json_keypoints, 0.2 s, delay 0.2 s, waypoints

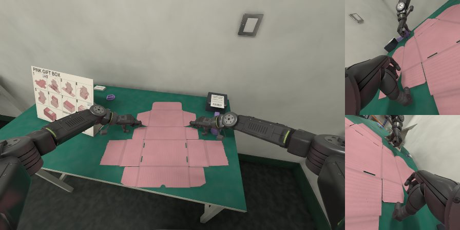R 580 -127 30, 13 22 -97, 49 83 26, 32, tips 13 9 91, 13 70 91, 5 37 62, -8 34 56, -18 33 50. L 588 206 29, 8 -25 -97, -30 92 -26, 32, tips 13 -9 91, 13 -70 92, 5 -37 63, -8 -34 56, -18 -33 50. Base. Camera 136 1 602, 70 0 -71, 0 -100 0
{"right": {"points": [563.9, -153.8, 145.9, 567.3, -148.6, 23.3, 592.4, -105.5, 36.7], "thumb": [12.8, 9.0, 91.2], "index": [12.7, 69.6, 91.4], "middle": [4.9, 36.7, 62.2], "ring": [-8.3, 33.7, 55.6], "little": [-17.9, 32.8, 49.9]}, "left": {"points": [578.5, 235.3, 145.2, 580.4, 229.3, 22.6, 596.0, 181.9, 36.1], "thumb": [12.7, -9.1, 91.1], "index": [13.1, -70.1, 91.7], "middle": [4.8, -36.9, 62.7], "ring": [-8.4, -33.6, 55.7], "little": [-18.2, -32.9, 50.0]}, "base": [0.0, 0.0, 0.000]}

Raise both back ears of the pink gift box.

{"right": {"points": [565.2, -154.6, 126.3, 568.5, -149.4, 3.7, 593.5, -106.4, 17.1], "thumb": [12.9, 8.7, 91.2], "index": [13.1, 70.2, 91.9], "middle": [4.9, 35.9, 62.3], "ring": [-8.4, 33.7, 56.3], "little": [-18.1, 32.4, 49.8]}, "left": {"points": [579.9, 234.3, 125.7, 581.6, 228.8, 3.1, 597.5, 181.3, 16.4], "thumb": [12.8, -8.7, 91.1], "index": [13.0, -70.0, 91.3], "middle": [4.9, -36.4, 62.6], "ring": [-8.4, -34.0, 55.9], "little": [-17.3, -32.9, 49.8]}, "base": [0.1, -0.7, 0.000]}
